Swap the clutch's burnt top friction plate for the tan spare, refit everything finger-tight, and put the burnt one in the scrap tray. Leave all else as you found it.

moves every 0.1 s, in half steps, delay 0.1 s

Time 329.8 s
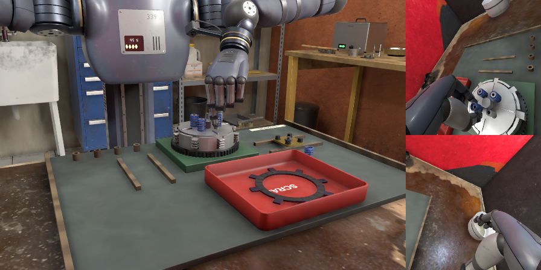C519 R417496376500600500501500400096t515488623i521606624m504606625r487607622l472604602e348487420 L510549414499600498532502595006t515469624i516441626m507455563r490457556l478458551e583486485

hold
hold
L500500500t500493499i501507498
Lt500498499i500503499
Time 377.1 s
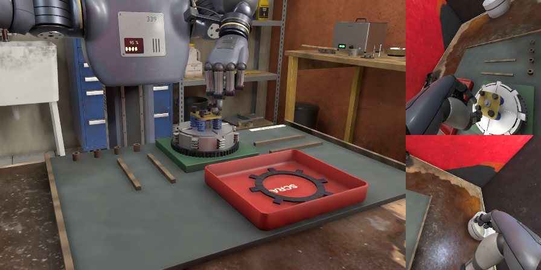C519 R416496376500600500501500400096t515488623i521606624m504606625r487607622l472604602e349487420 L510542414501600501529499596006t516468624i516438625m506456574r490460566l479461560e556442485

L502500499498458501500e534538487
L500500500501428502500e520542469
L500500500500406500500e491534448
L500500500500396500500
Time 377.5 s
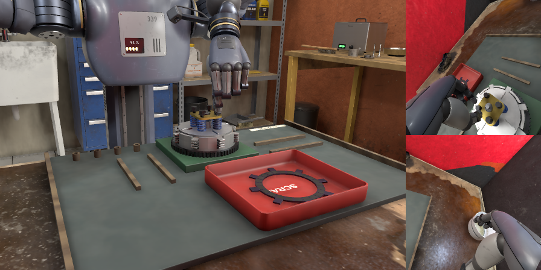C519 R417496376500600500501500400096t515488623i521606624m504606625r487607622l472604602e349487420 L510542414499600500486500599006t516468624i516438625m506456574r490460566l479461560e562450482

L500500500500392500500
L500502500500392500500e431510430
L498504501502390499500e461554425
L501506502502390499500e473572429
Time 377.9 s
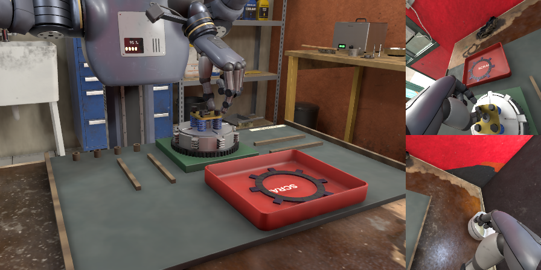C519 R416496376500600500501500400096t515488623i521606624m504606625r487607622l472604602e349487420 L510542414499600499418500558006t516468624i516438625m506456574r490460566l479461560e550452468

L501506502502390499500t500495500i500503500
L499504503502390499500
L498504501502406499500t499500500
L500504500500448500500t500502500i500504501
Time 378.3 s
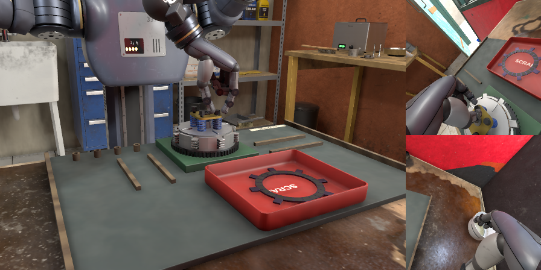C519 R416496376500600500501500400096t515488623i521606624m504606625r487607622l472604602e349488420 L510543414500600500402500479002t515465625i516440625m506456574r490460566l479461560e543464455

L503502501500484500500
Li500505500
Li501507499
L497500499500514500500t500493499i501507498m500500499r500500499l500500499
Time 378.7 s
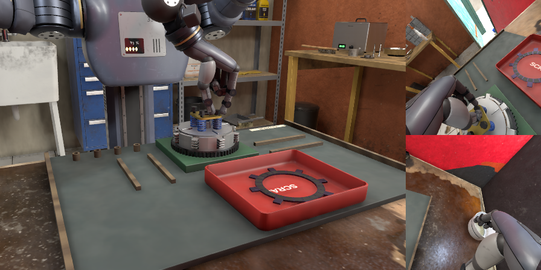C519 R417496376500600500501500400096t515488623i521606624m504606625r487607622l472604602e349488420 L510543415500600500406500465003t515468625i516444626m506456574r490460566l479461560e541466453

L499500498501556502500t501488497i502511496m501500497r500500497l501500498e512482515
L499500498501592502500t501484495i503516493l501500497
L500500500498608501500t501486495m500500497r500500497
L500500500498610501500t501485495i503516494m500500497r500500497l501499497e556482545
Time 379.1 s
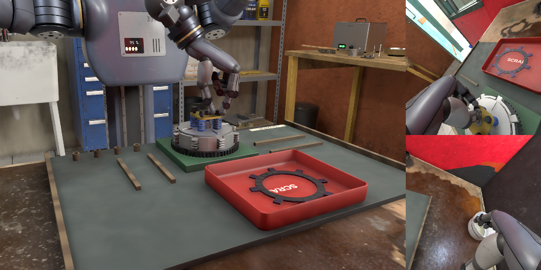C519 R416496376500600500501500400096t515488623i521606624m504606625r487607622l472604602e349487420 L510544414500600500401500513000t515465624i516445626m507456572r490460564l479461557e545463456

L500500500500608500500m500500497r500500497
L498500501500608500500m500500497r500500497l501500498
L498500501500608500500m500500497r500500497l500500498e579512568
L500500500500608500500
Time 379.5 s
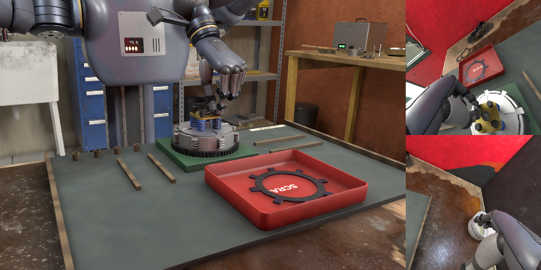C519 R416496376500600500501500400096t515488623i521606624m504606625r487607622l472604602e348487420 L510544414499600500443499582000t515465624i517445626m506456568r491460560l480461555e559462467

L501500502500606500500m500500497r500499497l500500498e573524573
L501500502500600500500e552510564
L501500502500586500500m500500497l500499498
L500502500501570502500e520506529
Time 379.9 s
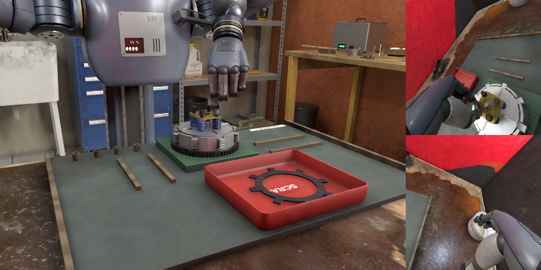C519 R417496376500600500501500400096t515488623i521606624m504606625r487607622l472604602e349487420 L510543414501600501509499600000t516465624i517444626m506456565r491460558l479461553e573465482

L498502501501562502500t498487495m500499498r499499499
L496500501501562502500e523538509
L494500502503562501500t498486495r499499499l500499499e532574499
L491500505503564501500e529592491
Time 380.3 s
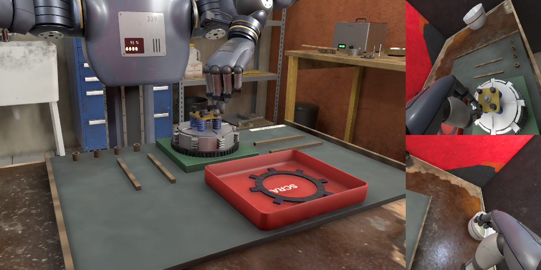C519 R417496376500600500501500400096t515488623i521606624m504606625r487607622l472604602e349487420 L511543413501600499561500579000t517464624i516444626m506455563r490459557l479459551e578469487

L490500508503568501500e519598482
L489500511505578502500t503491497r500498499e504604466
L490502514507590502500t502493498
L490502519506602500500
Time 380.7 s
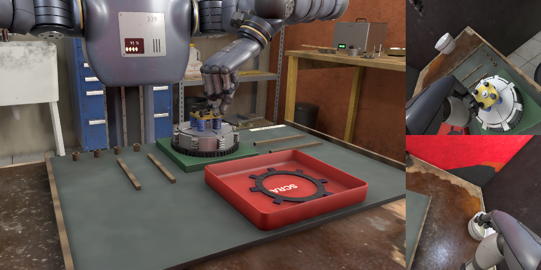C519 R417496375500600500501500400096t515488623i521606624m504606625r487607622l472604602e349487420 L511544412501600498593500537000t515456622i516446626m506455563r490457556l478459551e582490483

L489502521506610500500
L495502515506612500500e442518421
L499502515506612500500e433506420
R503498503 L504502516506612498500e430490428
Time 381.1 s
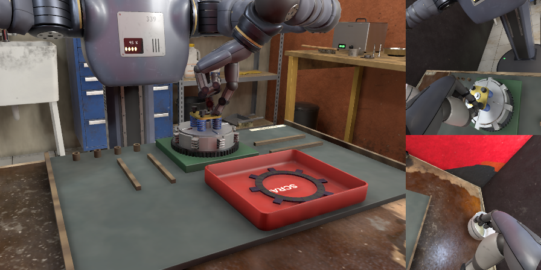C519 R416496376500600500500500400096t515488623i521606624m504606625r487607622l472604602e348487420 L509543413500600498591499458000t514457622i517447626m506455563r490457555l478459550e573497469

L508502514506612498500e428490435
L511502511503612497500e430472445
L514502508503610497500e433442459
L514502503503610497500i502515494e437436468
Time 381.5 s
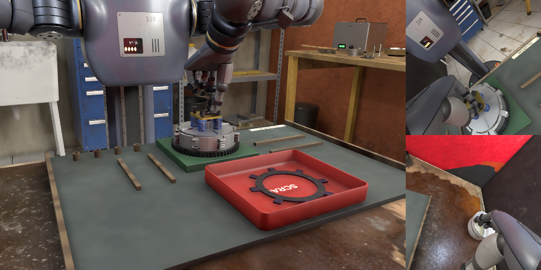C519 R416496376500600500500500400096t515488623i521606624m504606625r487607622l472604602e349487420 L508543414499600498529498404000t513457622i517446626m506455563r490457555l478459550e558494455

L513502501502604495500e447450478
L513500499502534495500t503496499i502511496m500500502r500501502l500500501e478474493
L512498498503446497500t502504501i500502498m500500504r500502506l501501505e514498508
L511498496502400499500t502510502i499494499m500502508r500504507l501502505e541506523
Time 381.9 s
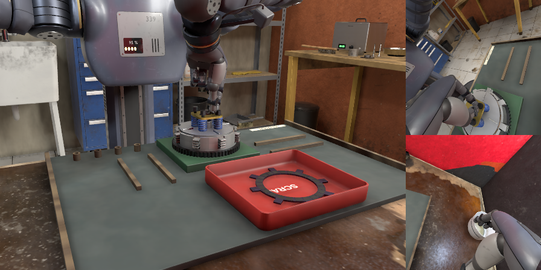C519 R416496376500600500501500400096t515488623i521606624m504606625r487607622l472604602e349488420 L508543415499600499486499401000t513457622i516446626m506455564r490457556l478459551e549484451

L512496498502390499500t503512503i499492500m500501506r500502507l501502507e557504536
L508496499502388499500t505512502i499493500e565500548
L501494502503388501500t503507501i499495500m500500502r500499503l500500504e568496555
L496494501501388502500t501501500i500498500m500500502r500500502l500500502
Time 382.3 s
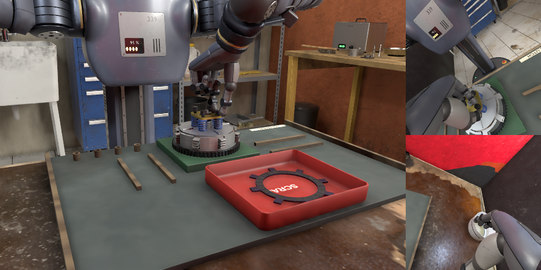C519 R417496376500600500501500400096t515488623i521606624m504606625r487607622l472604602e349487420 L510543414501600499554499416005t515468624i515439625m506456570r490460564l479461558e560484458

R496500501 L496496501501390502500t499499500i500500501m500500502e564480572
L498496501501390502500t499498500i500501500m500500502r500500501
R501498502 L498496501501388502500m500500502e546466577
L498498501501392502500e528448568
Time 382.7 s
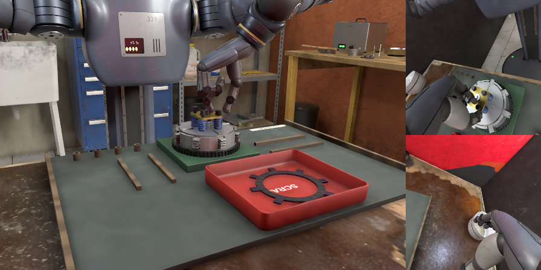C519 R416496376500600500501500400096t515488623i521606624m504606625r487607622l472604602e348488420 L510543414501600500600498495006t515469625i516439625m507457573r490460566l479461560e573480473

L498498501499398503500
L497498499499412503500e483414541
L497498499499426503500
L497500499500436500500
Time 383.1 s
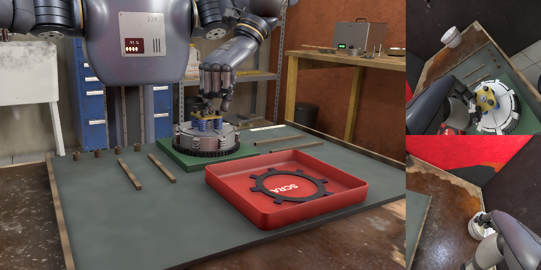C519 R417496376500600500501500400096t515488623i521606624m504606625r487607622l472604602e349487420 L510543414500600500579499562006t515469625i515438625m507457574r490460566l479461560e575466485

R499500498 L499500498500442500500
L502498499500452500500e419418496
L500498500500464500500e461464500
L500500500501470502500e480484499
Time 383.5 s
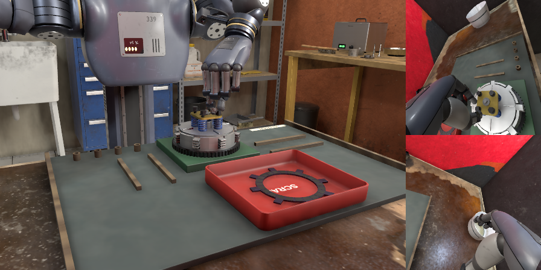C519 R416496376500600500501500400096t515488623i521606624m504606625r487607622l472604602e349487420 L510542414501600500549499587006t515468625i515438625m507457574r490460566l479461560e559444485

L502500499500470500500e490494497
L499500498500470500500
L499498498500470500500e523520498
L500500500500472500500e528526496
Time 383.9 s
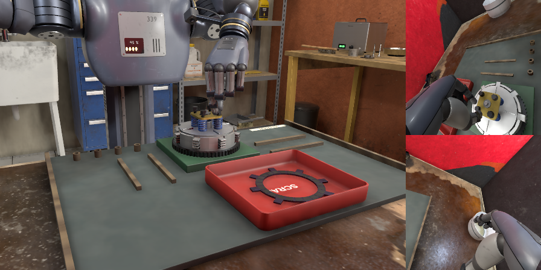C519 R416496376500600500501500400096t515488623i521606624m504606625r487607622l472604602e349487420 L510542414500600501529499596006t515468625i515438625m507457574r490460566l479461560e557443485

L502500499498458501500e527534487
L502500499500430500500e508530469
L500500500500408500500e481522450
L498500501500396500500
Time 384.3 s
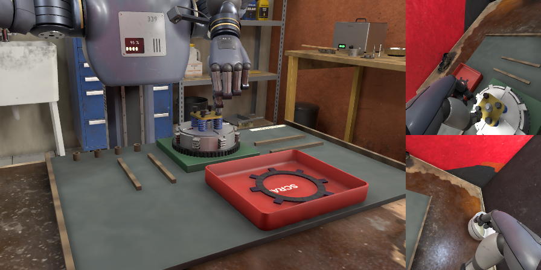C519 R417496376500600500501500400096t515488623i521606624m504606625r487607622l472604602e349487420 L510542414500600501486499599006t515468625i515438625m507457574r490460566l479461560e561449482

L498502501500392500500
L500502500500390500500e431512430
L500504500500390500500e463556426
L501506502502390499500e476572430
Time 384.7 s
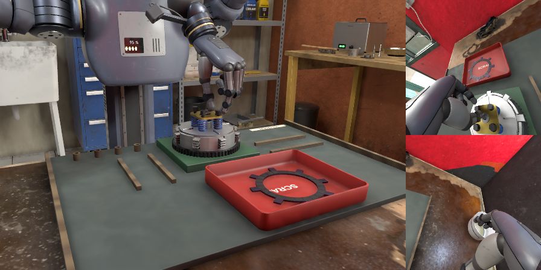C519 R416496376500600500501500400096t515488623i521606624m504606625r487607622l472604602e349487420 L510542414499600499418500558006t515468624i515438625m507457574r490460566l479461560e549451468

L501508502504390500500t500495500i500504500
L498506501503390501500
L496504501502404499500t501495500
L499502503502446499500t500495500i500503500
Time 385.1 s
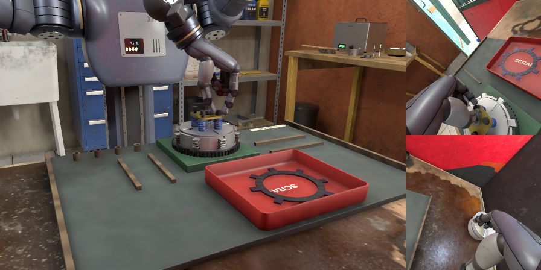C519 R417496376500600500501500400096t515488623i521606624m504606625r487607622l472604602e349488420 L510543414499600500401499488001t515465625i516441625m507457574r490460566l479461560e543463456

L501502502500484500500t500498500i500501500
Lt501495498i501506498m500500499r500500499l500500499
Lt501489496i502511496m500500497r500500497l500500497
L500502500500516500500t501486495i502513495l501500497
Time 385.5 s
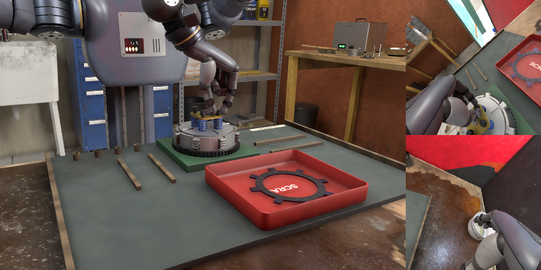C519 R417496376500600500501500400096t515488623i521606624m504606625r487607622l472604602e349488420 L510543414500600500406500465000t515463625i516442625m507456574r490460566l479461559e541465454

L502502499500556500500t501488496i502511496m500500497r500500497e515482516
L504500500500592500500m500500497r500500497l501499497
L504500500500608500500m500500497
L504502499500610500500t501486495i502512496m500500497r500500497e556482545
